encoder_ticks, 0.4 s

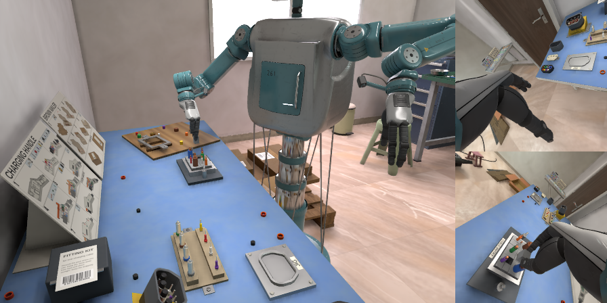R joints 24 40 -27 114 60 -75 -19, 415 -179 132, -1 0 -100, 53 85 -1, 6, tips 15 31 124, 16 60 125, 6 44 63. L joints 50 104 -58 124 57 -57 68, 373 500 248, 0 0 -100, -86 -50 0, 96, tips 15 12 123, 21 -106 124, 4 -106 125. Torso joints 424. Base. Camera 1148 714 554, -66 -64 -39, -69 72 -2
2325,2505,1740,3348,2736,1193,1828,6,15,31,124,16,60,125,6,44,63,2613,3230,1390,3461,2699,1398,2818,96,15,12,123,21,-106,124,4,-106,125,424,0,0,2048

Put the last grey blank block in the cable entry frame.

2320,2491,1726,3335,2719,1210,1817,0,16,38,122,16,52,124,6,44,63,2613,3230,1389,3461,2700,1400,2817,96,15,12,123,21,-106,124,4,-106,125,424,0,0,2048
